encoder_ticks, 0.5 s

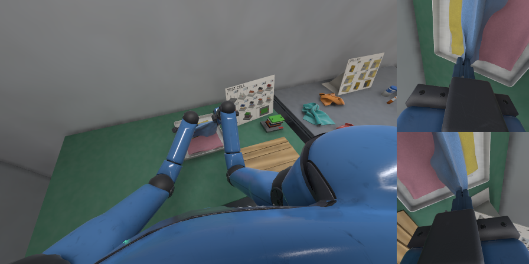R joints 11 17 103 4 -96 -99, 602 -297 952, 42 0 -91, 91 0 42, 2. L joints -37 32 76 -15 -88 -55, 602 -112 939, 42 0 -91, -91 0 -42, 4. Torso joints 697. Base. Head -17 54. Camera 100 -22 1613, 55 -17 -81, -30 -95 0
2170,2243,3224,2099,958,920,2,1622,2416,2917,1878,1042,1425,4,697,0,0,2048,1851,2668

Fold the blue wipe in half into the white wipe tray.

2175,2212,3239,2101,976,915,0,1610,2388,2937,1873,1048,1437,6,697,0,0,2048,1851,2668
